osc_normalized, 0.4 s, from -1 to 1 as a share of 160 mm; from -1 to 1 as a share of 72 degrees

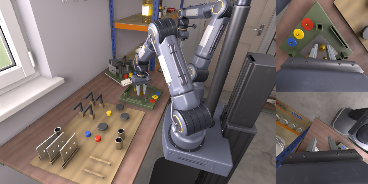R 191 -484 1113, 0 0 -100, -58 82 0, 40. L 357 -125 916, 0 0 -100, 79 61 0, 30. Base. Camera 112 713 1482, 26 -80 -54, -95 -31 2

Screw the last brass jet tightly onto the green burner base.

[0.000, 0.000, 0.000, 0.000, 0.000, 0.000, 0.27, 0.002, 0.000, -0.005, 0.002, 0.001, 0.661, 0.46, 0.000, 0.000, 0.000]
